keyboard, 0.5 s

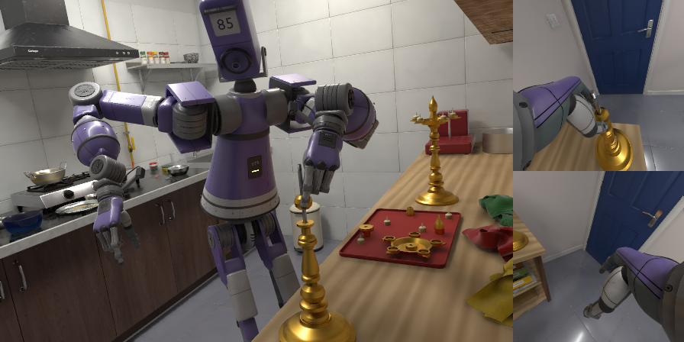R -353 333 892, 26 97 -2, -9 0 -100, 52, tips 15 1 124, 15 93 125, 7 43 75, -10 40 66. L 68 211 735, -35 94 3, 10 0 99, 16, tips 15 -26 124, 15 -67 125, 7 -45 63, -10 -43 56. Base. Camera 505, -2 19 98, 99 12 0

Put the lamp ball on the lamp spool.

R> x1 L> f26 x14 thumb -4 30 13 index -5 -29 14
